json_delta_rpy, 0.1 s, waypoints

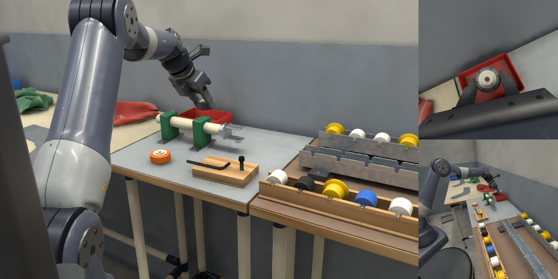R 676 -302 75, 34 -45 -83, -79 -61 1, 48. Base. Camera -385 -153 384, 92 -14 -37, -16 -99 -5

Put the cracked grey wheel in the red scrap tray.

{"arm": {"position": {"x": 9.9, "y": -1.6, "z": -40.0}, "grip": 0.35}}
